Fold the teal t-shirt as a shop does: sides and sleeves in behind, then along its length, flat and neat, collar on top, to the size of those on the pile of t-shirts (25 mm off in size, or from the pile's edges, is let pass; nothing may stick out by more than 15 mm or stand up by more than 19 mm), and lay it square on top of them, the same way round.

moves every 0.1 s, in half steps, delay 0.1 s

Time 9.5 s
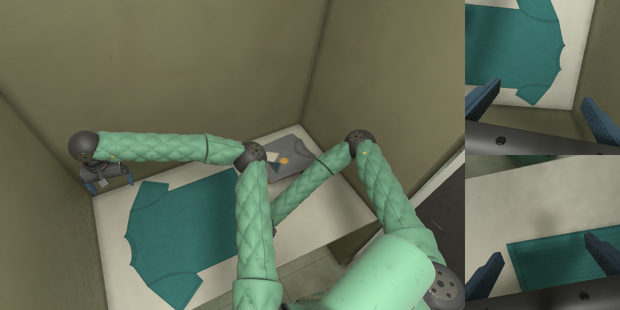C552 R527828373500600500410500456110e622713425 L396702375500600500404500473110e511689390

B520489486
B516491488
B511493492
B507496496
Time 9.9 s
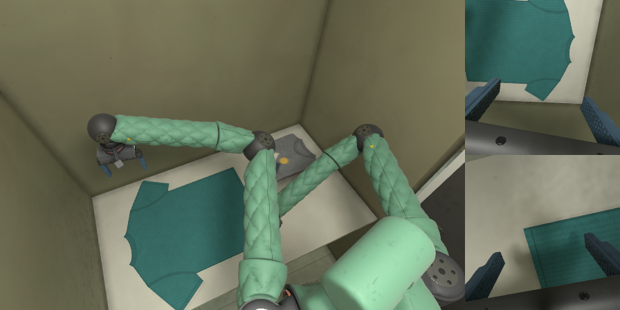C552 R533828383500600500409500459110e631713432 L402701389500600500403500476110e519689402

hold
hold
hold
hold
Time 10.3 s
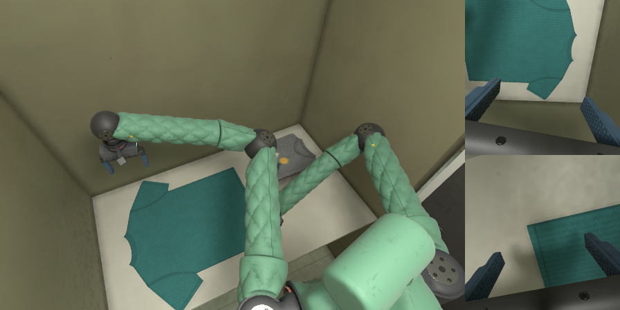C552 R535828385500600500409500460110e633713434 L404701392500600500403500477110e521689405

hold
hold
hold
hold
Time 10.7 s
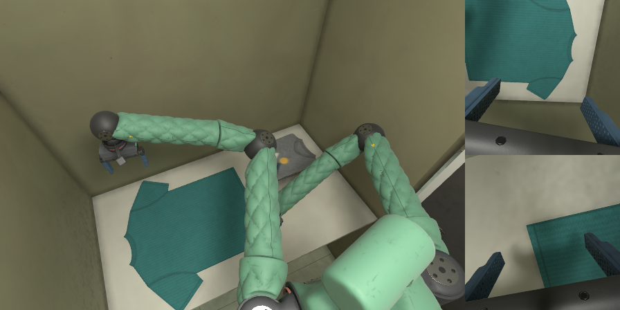C552 R534828385500600500409500460110e633713434 L403702392500600500403500477110e520689405

hold
L502500495
L497512495502500499500
L491534491504502498500e492516502
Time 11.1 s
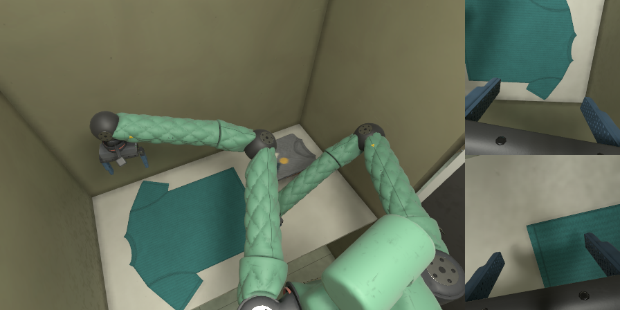C552 R534828385500600500409500459110e633713433 L403702392500600500403500477110e520689404

L481562483505504497500e490520503
L477592474509504495500e481526503
L473618463511504496500e480534504
L474642453511502496500e472540504
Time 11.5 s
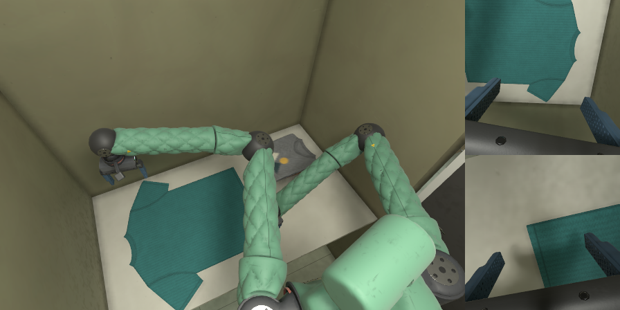C552 R534828385500600500409500459110e633713433 L399718388503600505402504480110e518691405

L482656442511500496500e474540503
L490678428512500498500e471546502
L502686417511498499500e469554501
L516682405509494500500e471554502
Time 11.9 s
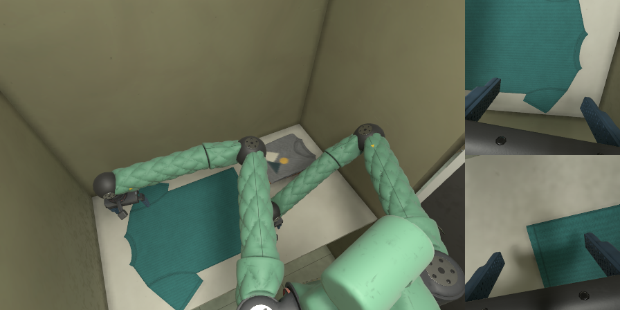C552 R534828385500600500409500459110e633713433 L395754375506599514402509481110e512699405

Re500502500 L530680392505490502500e475554500
L546676381502488504500e477552499
L561664375497488504500e481552499
L573644371493486504500e482552496
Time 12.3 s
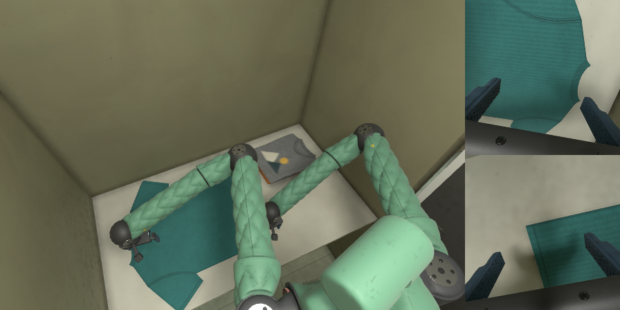C552 R534829385500600500409500460110e633713434 L402792353504598518404509474110e505708406

L582626371489486504500e483546494
L586606378486488503500e491542496
L584582388485490501500e493538495
L579564399486490499500e494532497
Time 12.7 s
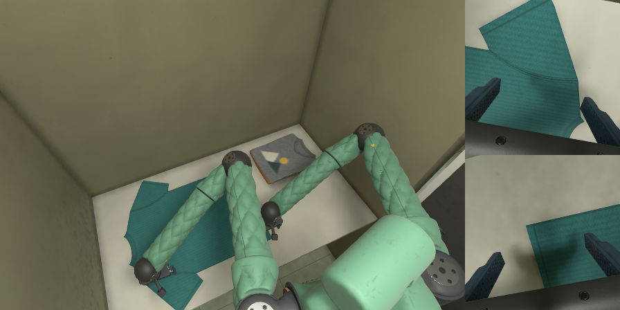C552 R534828385500600500409500459110e633712433 L418818326500599510407504465110e499718405

L569544419487492501500e498518496
L557532434488494500500e504514500
L539518456493498499500e504510500
L524508473495498498500e505500502
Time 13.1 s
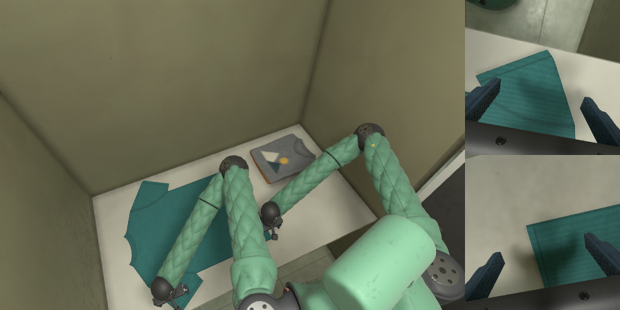C552 R534828385500600500409500459110e633712433 L431828310500600501408500460110e497724404

hold
hold
hold
hold
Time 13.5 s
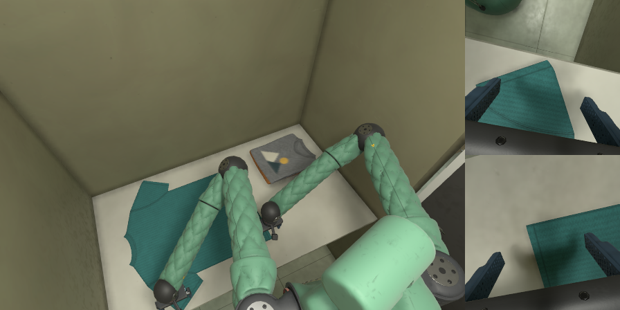C552 R534828385500600500409500459110e633713433 L433829308500600500409500459110e496725403

L504496498
hold
L504496498
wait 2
R502508499500500500460 L504508498500500500460
R504520498500500500460 L504520498500500500460
R504534498500500500460 L504532498501500502460
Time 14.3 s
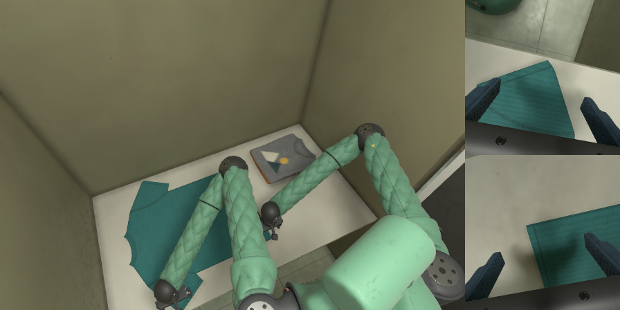C552 R534829385500600500409500459105e633713433 L433829308500600500409500459110e496725403

R504540498500500500461 L504536500501500502460
R504544498 L506542499500500500460
R504544498 L506544499500500500477e506524494
R504542495 L506544499
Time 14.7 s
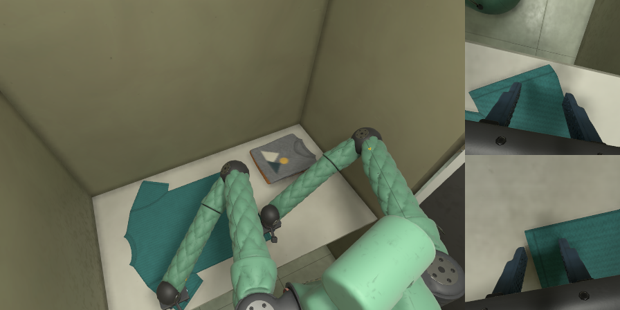C552 R535837385500600500409500460044e632719433 L434837308500600500409500459047e497732402

R503540496 L505540497
R503534496 L504534498
R503528496 L504526498
R502514499 L504512498
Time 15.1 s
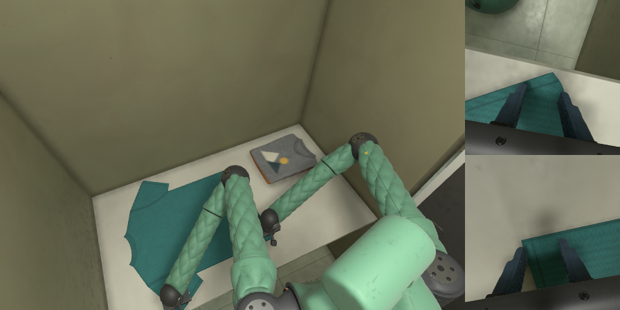C552 R535846384500600500409500459044e631726432 L435846308500600500409500459044e498738401

hold
hold
hold
R501502497 L502502499
R501506497 L502506499
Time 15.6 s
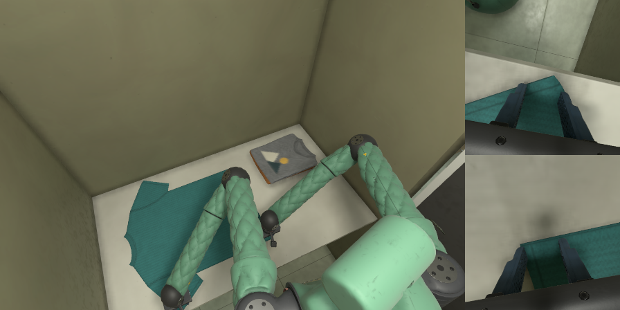C552 R535848384500600500409500459044e630727432 L435848308500600500409500459044e498739401

hold
L502500499
hold
R502498499
hold
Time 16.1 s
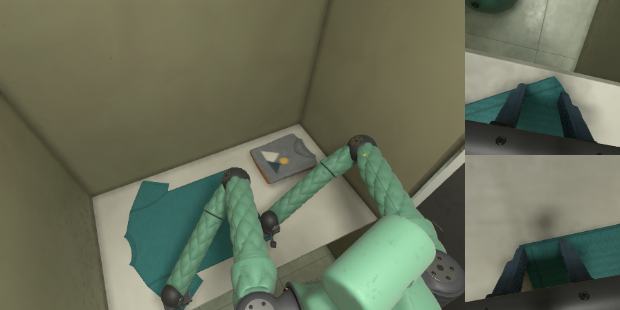C552 R535850384500600500409500460044e630728432 L435849309500600500409500459044e498740401

hold
R501500497 L501500497
R501502497 L501502497
hold
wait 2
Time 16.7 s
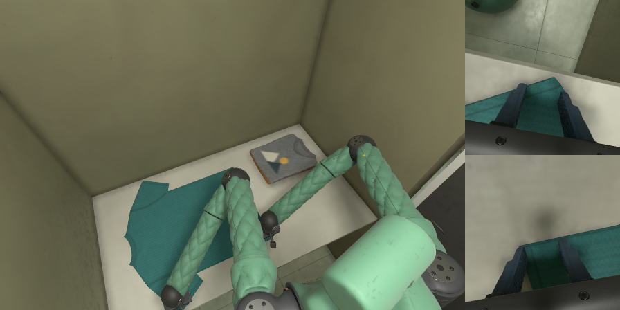C552 R535850384500600500409500460044e630728432 L435850308500600500409500459044e498741400

R502502499 L502500499
L502502499
R502502499
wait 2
R498502496500500500490 L502500499500500500490
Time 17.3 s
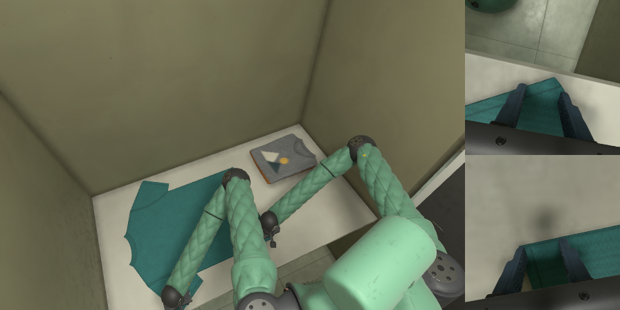C552 R535850384500600500409500459044e630729432 L435850308500600500409500459044e498741400

R494500494500500500490 L502500499500500500490
R494500494500500500490 L502500499501500502490
R499500498500500500497 L502498499501500502490e501490502
Le501490502
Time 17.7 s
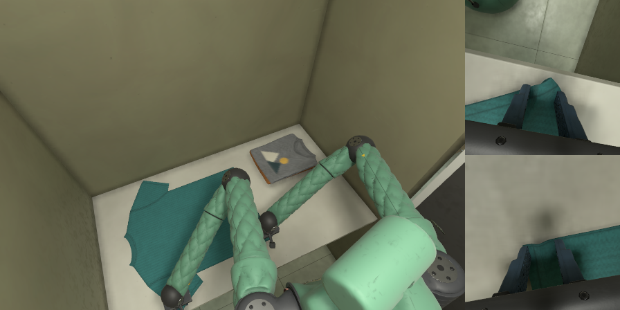C552 R534850384500600500409500460034e629729432 L435850309500600500409500459034e498741400

L501500497500500500503
hold
hold
hold
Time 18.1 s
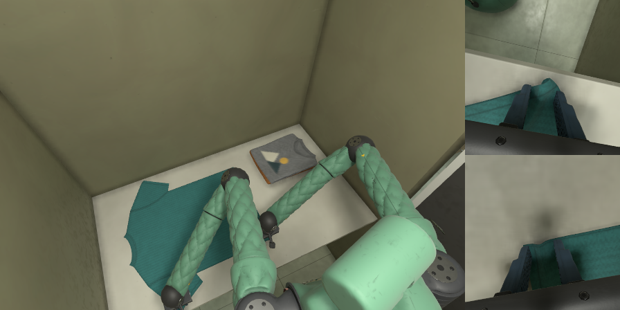C552 R534850384500600500409500459032e629729432 L435850308500600500409500459032e497740400

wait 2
R498500496500500500490 L502500499500500500490
R494500494 L502500499500500500490
R495500496 L501500497500500500490
R499500498500500500497 L503500496500500500490
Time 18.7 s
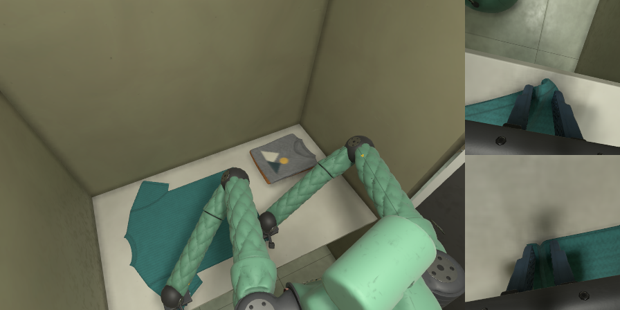C552 R533850383500600500409500459022e628729432 L435850309500600500409500459022e497740400

hold
hold
L502500499498500501503
hold
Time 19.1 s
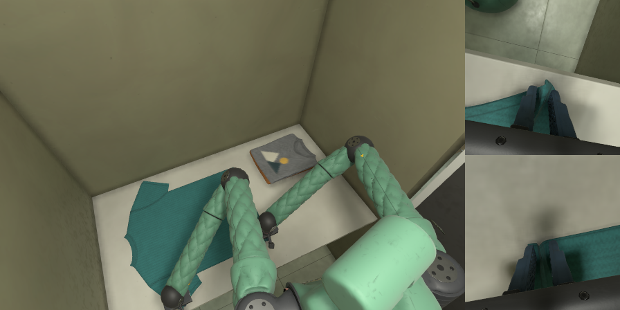C552 R533850383500600500409501459019e628729432 L435850308500600500409500459017e497740400

hold
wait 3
R499500498500500500481 L502500499500500500490
R493500495 L502500499500500500490
R489500492 L501500497501500502490
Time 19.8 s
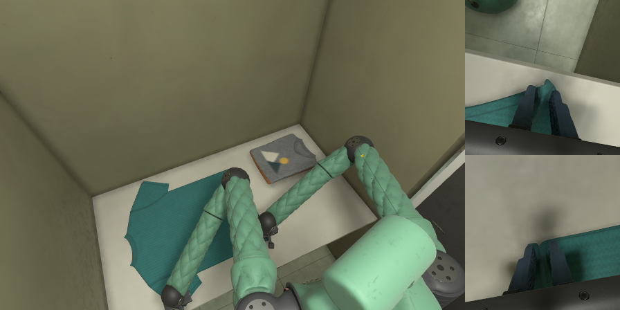C552 R533850383501600500409501459019e627729432 L435850308500600500409500459020e498740400

R492500493 L501500497501500502494
L502500499500500500495
L502500499500500500495
hold
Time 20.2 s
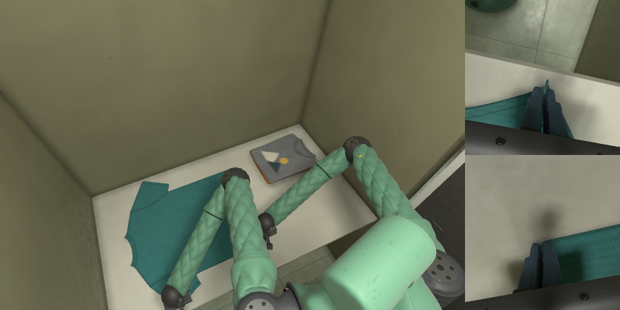C552 R531850383501600500409501460004e626730431 L435850309500600500409500459005e498740400

hold
hold
R500494500498500501500 L502486499499500498490
R500488500496500500500 L502470499496500497500
R500484500495500498500 L501460502495500498500
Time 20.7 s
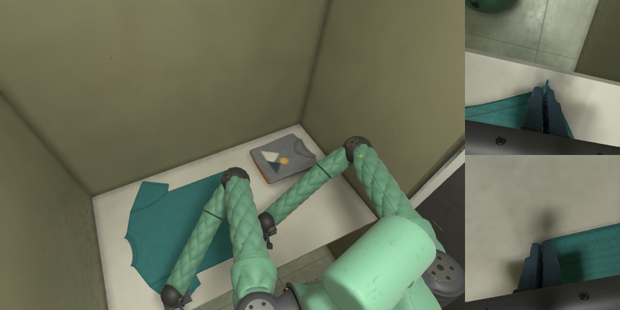C552 R531850383500600499409500459004e626730432 L435849309500600500409500459004e498740401

R501482502494500497500 L498456505495500498500
R502480504494500497500 L497452506494500497500e512448514
R500476504494500497500 L496448509494500497500e511444512
R498476505494500497500 L493446516494500497500e517438514
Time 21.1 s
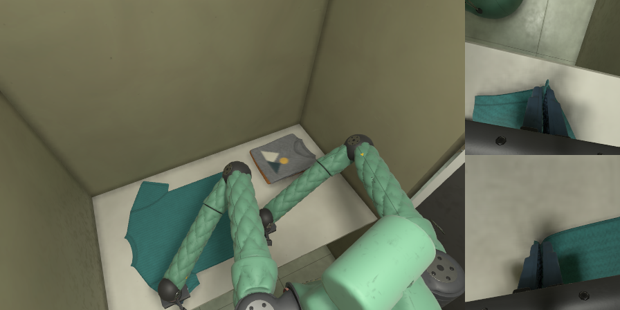C552 R530846383502600495409500460004e627727432 L434840310502600495409500459004e499732403

R498476508492500498500 L492446523492500498500e522434511
R497476511492500498500 L490446528491500496500e525436509
R496474514493500495500 L488444532491500496500e529440507
R494474517493500495500 L483444539491500496500e532436508
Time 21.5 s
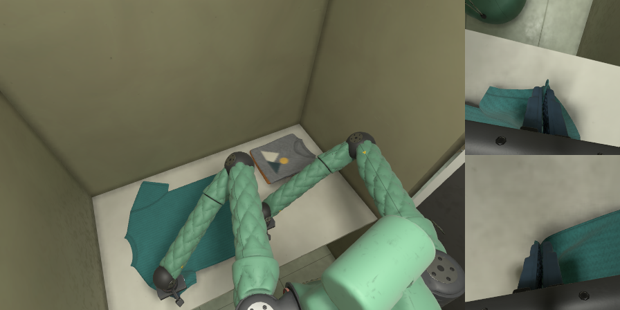C552 R529842386505599489409500459004e628724432 L432829316505599489409500459004e502720405

R492474518491500496500e498490501 L479446546491502496500
R491476521491500496500e501490502 L478448551491500496500
R490476524491500496500 L475450555491500496500
R489478526491500496500 L473454563491500496500
